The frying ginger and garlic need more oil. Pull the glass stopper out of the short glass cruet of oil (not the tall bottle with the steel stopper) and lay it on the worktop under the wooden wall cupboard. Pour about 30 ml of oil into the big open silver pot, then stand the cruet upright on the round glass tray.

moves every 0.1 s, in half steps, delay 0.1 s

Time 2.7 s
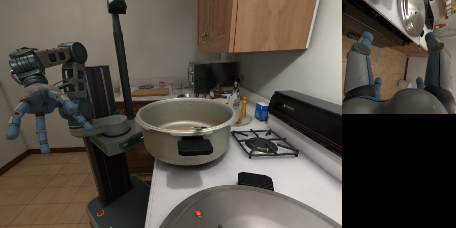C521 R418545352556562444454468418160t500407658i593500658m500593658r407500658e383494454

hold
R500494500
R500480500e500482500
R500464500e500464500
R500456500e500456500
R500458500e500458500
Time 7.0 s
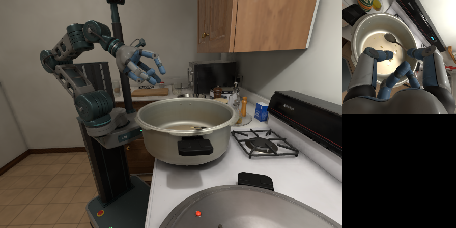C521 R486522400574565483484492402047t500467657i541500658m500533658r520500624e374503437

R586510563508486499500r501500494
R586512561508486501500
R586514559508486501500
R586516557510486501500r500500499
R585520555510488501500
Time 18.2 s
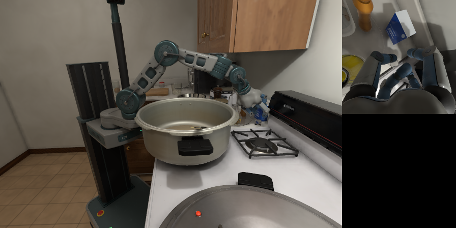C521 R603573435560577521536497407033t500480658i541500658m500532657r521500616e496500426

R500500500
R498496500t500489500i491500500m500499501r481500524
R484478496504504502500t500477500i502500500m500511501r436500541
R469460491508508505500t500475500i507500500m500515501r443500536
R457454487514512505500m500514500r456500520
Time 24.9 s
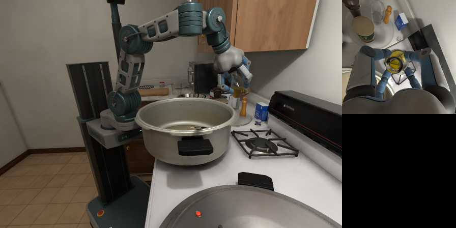C521 R565530411554580526539504408056t500460657i531500657m500535657r456500657e468487413

R478480484477474490500
R478484484477476490500
R477486486475476489500
R477486486475476489500
R479488486475476489500
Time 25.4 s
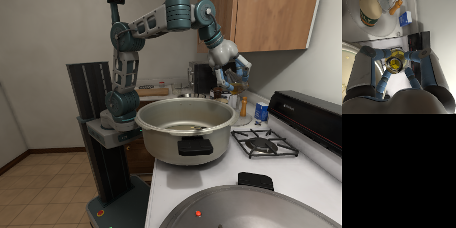C521 R560525407557579520558478422056t500460657i531500657m500535657r456500657e460484414

R479490486475476489500
R479492490475474489500
R479494488475474491500
R479496488475476491500
R479498488473476491500t500522492m500467484e467496507
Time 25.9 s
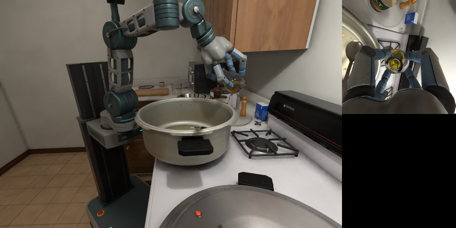C521 R554523403561578516571456445056t500460657i531500657m500535657r456500657e453482416

R479498492473476491500
R477498490475476491500
R479500492475476491500
R479502490473476493500
R479502490473476493500
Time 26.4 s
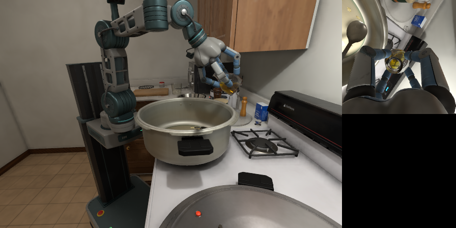C521 R549523400564576511576440475056t500460657i531500657m500535657r456500657e444481419

R479504492473476491500
R481506492473476491500
R481506492473478493500
R479508492471478493500
R479510492471478491500t500523491i468500483r534500487
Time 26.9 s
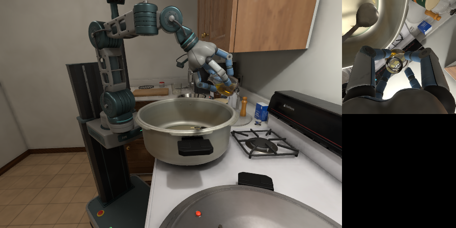C521 R544525397568574506573432509056t500460657i531500657m500535657r456500657e437481423

R479510494473478491500
R481512494473478491500
R481514494471480491500
R479514494469480491500
R481514494471480491500
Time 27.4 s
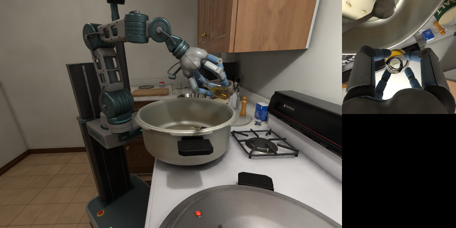C521 R539528395573569501562433541056t500460657i531500657m500535657r456500657e429482427

R483514494475484491500
R488512497481488494500
R492504499488494497500
hold
hold
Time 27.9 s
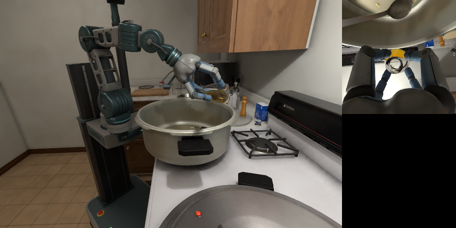C521 R535531394577564497551441562056t500460657i531500657m500535657r456500657e423483430

hold
hold
R500500500
hold
hold
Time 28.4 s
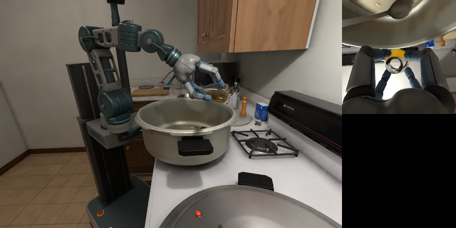C521 R535531394577564497551441562056t500460657i531500657m500535657r456500657e423483430

R500498500500500498500
hold
hold
hold
hold
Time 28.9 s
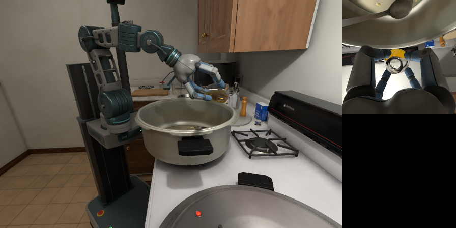C521 R535531394577563497551440562056t500460657i531500657m500535657r456500657e423483430

hold
hold
hold
R498498500501500494500
R496496500499500488500
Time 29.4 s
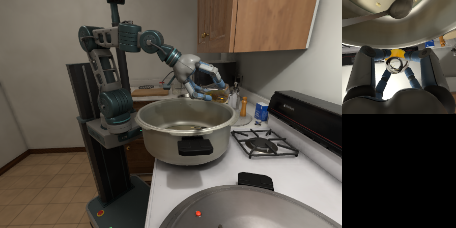C521 R535531394577563497551440562056t500460657i531500657m500535657r456500657e423483430

R494494499500500482500
R494492501500500478500
R494492499499500476500
R494492499498500478500
R496492502500500482500
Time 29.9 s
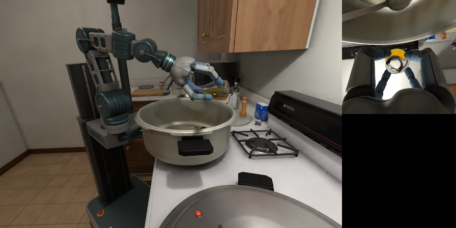C521 R534530394587549497540433562056t500460657i531500657m500535657r456500657e419484431

R496492502500498482500
R496494502500498482500
R494494499500500482500
R496496500
R498498500500500496500
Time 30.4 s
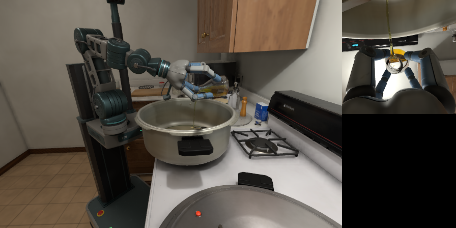C521 R533528394594534497528427563056t500460657i531500657m500535657r456500657e417484432

hold
hold
hold
hold
hold
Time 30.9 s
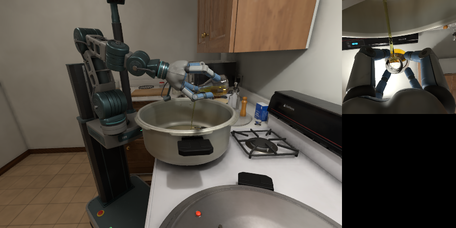C521 R533527394595532497527427563056t500460657i531500657m500535657r456500657e417484431

hold
hold
hold
hold
hold
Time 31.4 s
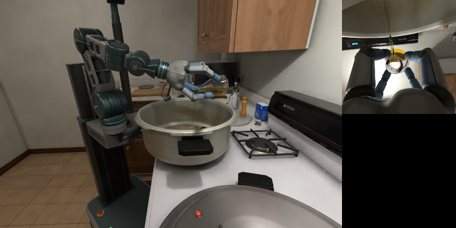C521 R533527394595532497527427563056t500460657i531500657m500535657r456500657e417484431

hold
hold
hold
hold
hold
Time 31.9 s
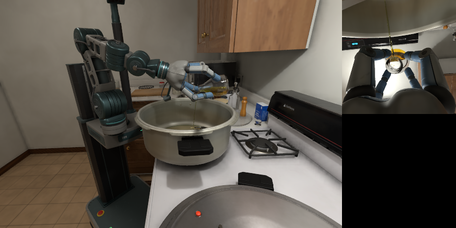C521 R533527394595532497527427563056t500460657i531500657m500535657r456500657e417484431

hold
hold
hold
hold
hold
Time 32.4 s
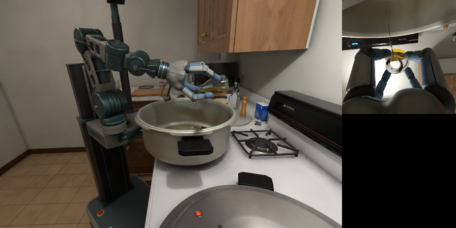C521 R533527394595532497527427563056t500460657i531500657m500535657r456500657e417484431

hold
hold
hold
R500500500500500502500
R502502500499500512500
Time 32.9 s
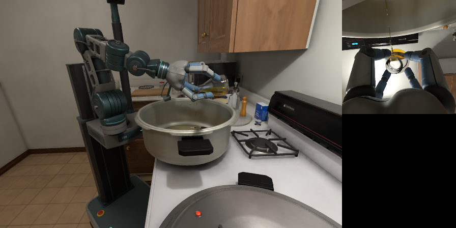C521 R533527394595532497527427563056t500460657i531500657m500535657r456500657e417484431

R506506501499500524500
R508508501501500530500
R508508501501500532500
R506510499501500532500
R504510500501502530500
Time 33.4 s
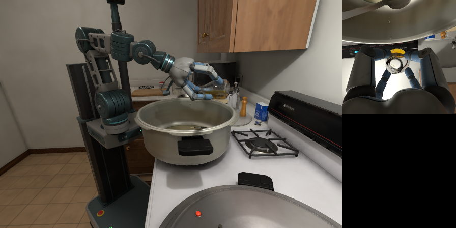C521 R534530394586552498541434562056t500460657i531500657m500535657r456500657e420484431

R504504500500502518500
R502500500
hold
hold
hold
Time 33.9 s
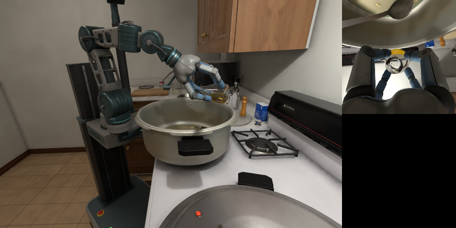C521 R535532394577563497551440562056t500460657i531500657m500535657r456500657e423483430

hold
hold
hold
hold
hold
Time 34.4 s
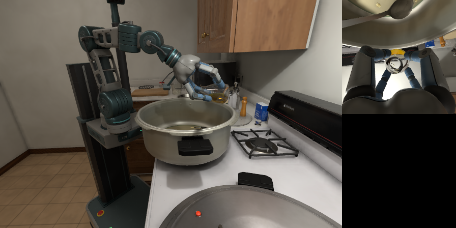C521 R535532394577563497551440562056t500460657i531500657m500535657r456500657e423483430

hold
R504492502508504503500
R510484505515510506500
R515482508523514508500
R519482508529518511500
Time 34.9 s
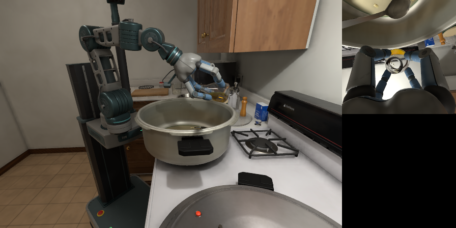C521 R536530394576565498554438556056t500460657i531500657m500535657r456500657e425483429

R519482508529520509500
R519484508529522509500
R519484508529522509500
R521486508529522507500
R521488508529522507500
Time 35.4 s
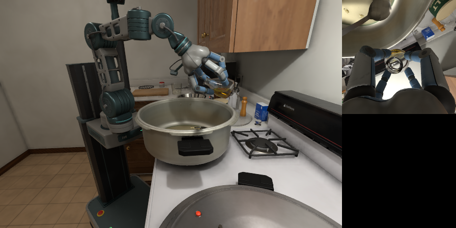C521 R541526396570572503569432527056t500460657i531500657m500535657r456500657e433482425

R519488508527522507500
R519490506527524507500
R519492508527524507500
R519492510527524507500
R519494510527524507500
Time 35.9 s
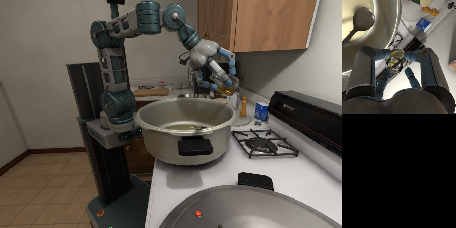C521 R546523399566575508575435492056t500460657i531500657m500535657r456500657e440481421

R519496510527524509500
R521496510527524509500
R521498510527524507500
R521498512527524507500
R521500512527524509500
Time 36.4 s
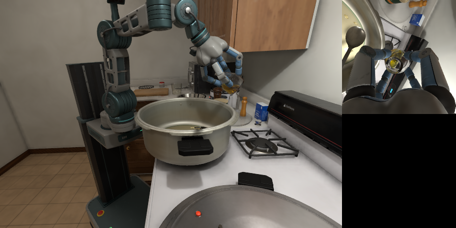C521 R552523401562577513574447459056t500460657i531500657m500535657r456500657e448482417

R521502512525526509500
R521504512525526509500
R519504514525524509500
R519506512525524509500
R521510514527526511500
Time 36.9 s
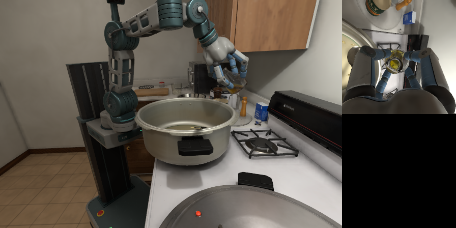C521 R557524405559579518565467432056t500460657i531500657m500535657r456500657e456483414

R520512516527526511500
R520512516525526511500
R520514516525524511500
R522518518525524513500
R522522518525526513500
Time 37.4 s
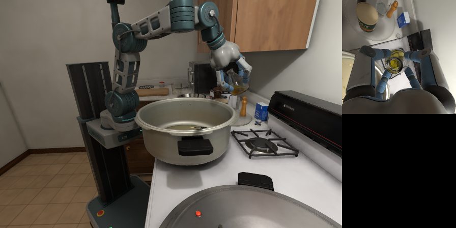C521 R563527409556580523548492413056t500461657i531500657m500535657r456500657e464486412

R522524520525524513500
R520526522523524512500
R522532524523524514500
R523538531522524516500
R525546533522524516500
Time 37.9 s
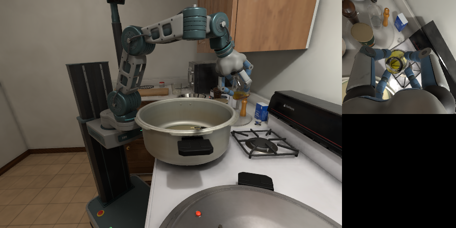C521 R569535415551581529526518405056t500461657i531500657m500535657r456500657e471488412

R524558539522524518500
R523568547520522520500
R524578555516518520500
R520584558510514519500
R516584560502508518500
